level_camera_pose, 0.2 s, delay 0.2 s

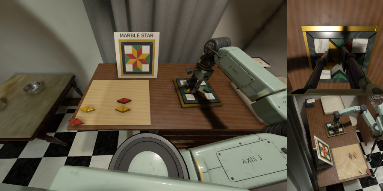R 303 434 402, 0 100 0, -4 0 100, 34. Base. Camera 1303, 0 79 61, 100 0 0
R576609350500600500496500600034 B500500500

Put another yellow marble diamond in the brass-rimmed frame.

R576611350500600500495500600001
